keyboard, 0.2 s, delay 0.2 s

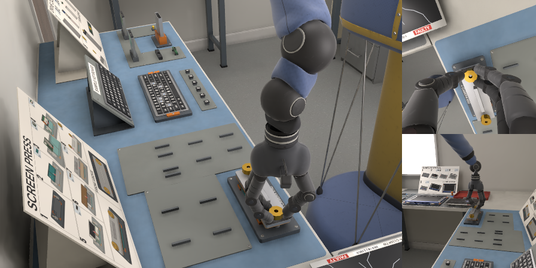R 115 647 644, 0 100 1, -100 0 8, 18, tips 0 -20 175, 15 20 177, -15 21 177. Camera 703, -4 57 82, 100 7 0

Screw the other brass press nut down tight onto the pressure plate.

> a1 e24 x16 thumb 0 0 1 middle 0 2 1
